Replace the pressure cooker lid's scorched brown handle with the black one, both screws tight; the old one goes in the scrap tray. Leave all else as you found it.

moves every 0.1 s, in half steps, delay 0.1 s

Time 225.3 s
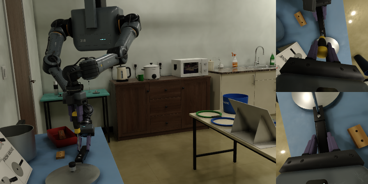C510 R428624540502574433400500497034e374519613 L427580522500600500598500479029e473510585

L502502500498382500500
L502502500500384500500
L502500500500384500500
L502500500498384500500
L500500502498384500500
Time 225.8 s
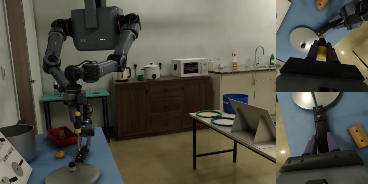C510 R428624540502574433400500497034e374519613 L427580522500600500560500580029e470521595

L500500502498384500500
L502500500498384500500
L502500500500392500500
L500502502500432500500
L498504500
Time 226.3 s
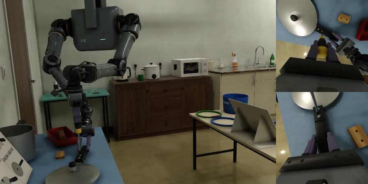C510 R428624540502574433400500497034e374519613 L428580523500600500462500592029e469527602

L500510500
L502514500
L502510500500500500500
L500504500
hold
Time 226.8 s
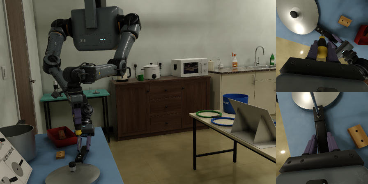C510 R428624540502574433400500497034e374519613 L428582523500600500458500591029e469527602

hold
L500504500500548502500
L498504500500594500500
L498504500500610500500
L498504500500612502500
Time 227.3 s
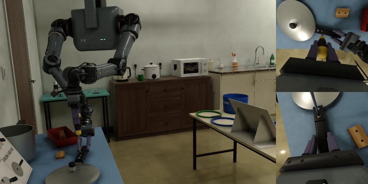C510 R428624540502574433400500497034e374519613 L427582522501600500501500600029e469526601

L498504501500612502500
L498504501500612502500
L498504501500612502500
L499504504500612502500e511472470
L499504504500612502500
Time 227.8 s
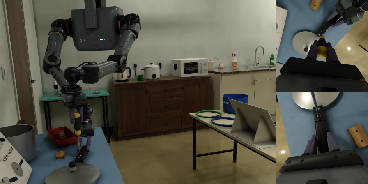C510 R428624540502574433400500497034e374519613 L427582523500600500587499549029e470521595

L500504502500612502500
L500504502500612502500
L500504502500612502500
L500504502500612502500
L500504502500612500500
